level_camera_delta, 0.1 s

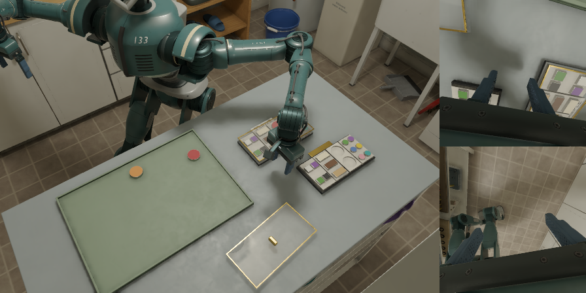R -710 788 943, 0 100 0, -88 0 47, 110. L 193 890 613, 2 100 0, -56 1 83, 54. Base. Camera 958, 0 79 61, 100 0 0

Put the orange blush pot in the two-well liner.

R500500500 L434500500500500501500 B500500500
